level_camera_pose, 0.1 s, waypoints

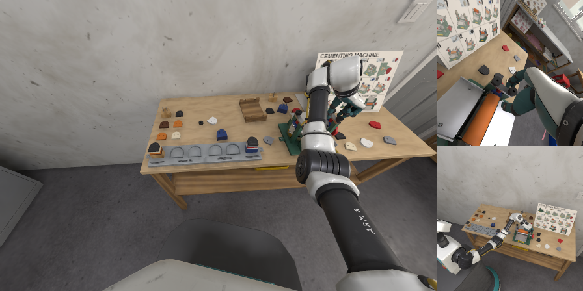R 476 417 461, 0 100 1, 100 0 9, 40, tips 15 21 125, 24 72 125, 9 80 127, -10 40 66, -22 39 59. Base. Camera 578, -1 80 60, 100 2 0
R619604365500600501600500509040t500500500i500500500m500500500r500500500l500500500 B500500500

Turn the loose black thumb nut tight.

R619604359499600504600501509039m498498500 B500500499
